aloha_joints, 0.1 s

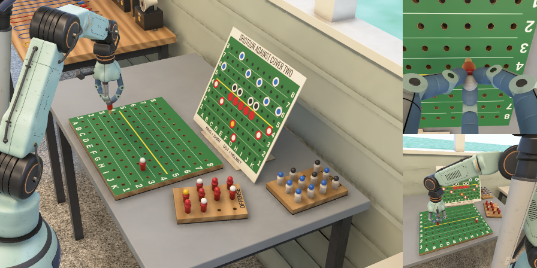R joints -63 23 91 -10 59 -9, 233 466 129, -1 4 -100, 24 97 3, 8, tips 0 -12 145, 10 6 145, -11 6 145. Torso joints 162. Base. Camera 190 -1247 1092, 17 82 -55, 98 -20 1
[-1.098, 0.405, 1.590, -0.175, 1.033, -0.152, 0.06, 0.000, -0.012, 0.145, 0.010, 0.006, 0.145, -0.011, 0.006, 0.145, 0.162, 0.000, 0.000, 0.000]

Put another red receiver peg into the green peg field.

[-1.093, 0.415, 1.622, -0.187, 0.982, -0.145, 0.14, 0.000, 0.011, 0.129, -0.020, -0.011, 0.120, 0.019, -0.011, 0.120, 0.162, 0.000, 0.000, 0.000]
